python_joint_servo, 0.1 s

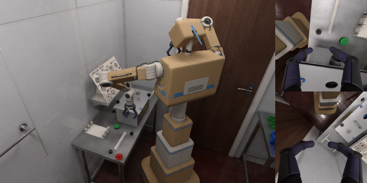R joints 135 9 -103 93 -84 44 86, 348 -116 578, 0 0 -100, 9 100 0, 33, tips 0 -25 130, 0 24 130. L joints 71 68 -124 128 -49 -36 17, 165 369 180, -1 0 -100, 53 85 -1, 46, tips 0 31 146, 0 -31 147. Torso joints 722. Base. Camera -884 747 1173, 77 -33 -55, -39 -92 0
right.servo_j([2.364, 0.164, -1.793, 1.620, -1.462, 0.773, 1.498])
right.gripper.move(0.033)
right.move_thumb(0.000, -0.025, 0.130)
right.move_index(0.000, 0.024, 0.130)
left.servo_j([1.234, 1.184, -2.170, 2.238, -0.849, -0.620, 0.301])
left.gripper.move(0.046)
left.move_thumb(0.000, 0.031, 0.146)
left.move_index(0.000, -0.031, 0.147)
torso.move(0.722)
base.move(0.000, 0.000, 0.000)

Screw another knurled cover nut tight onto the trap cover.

right.servo_j([2.361, 0.163, -1.794, 1.621, -1.461, 0.770, 1.500])
right.gripper.move(0.032)
left.servo_j([1.000, 1.150, -2.148, 2.087, -0.586, -0.678, 0.103])
left.move_thumb(0.000, 0.032, 0.146)
left.move_index(0.000, -0.032, 0.147)
torso.move(0.723)
